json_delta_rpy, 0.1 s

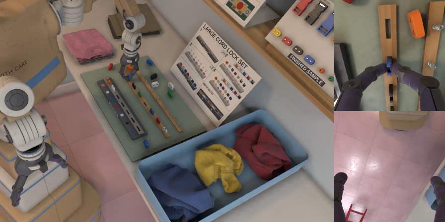R 388 -130 350, 0 0 -100, 0 100 0, 126, tips 0 -74 146, 0 74 147. L 58 568 37, 0 -1 -100, 34 94 -1, 2, tips 0 9 146, 0 -9 147. Base. Camera 812 -316 1153, -33 57 -75, 77 63 14

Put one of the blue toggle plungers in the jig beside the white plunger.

{"left": {"position": {"x": 0.1, "y": 0.0, "z": 5.7}, "grip": 0.00, "index": {"index_x": 0.0, "index_y": 1.2, "index_z": -1.6}}}
